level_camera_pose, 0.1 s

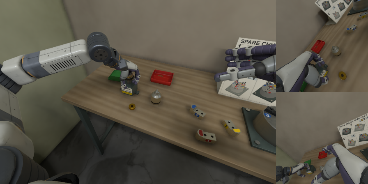R 193 134 236, -72 42 56, 61 -1 80, 96, tips 15 -12 123, 21 106 124, 4 106 125, -13 107 122, -28 104 102. L -36 353 442, -1 100 0, -75 0 -66, 41, tips 15 -19 125, 24 -75 125, 6 -75 126, -10 -40 66, -21 -39 59. Camera 1318, 0 68 74, 100 0 0
R548534309428542556561499580096t500500500i500500500m500500500r500500500l500500500 L491588361499600500425500434041t500500500i500500500m500500500r500500500l500500500

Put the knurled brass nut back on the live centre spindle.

L492598355500600500411500454042
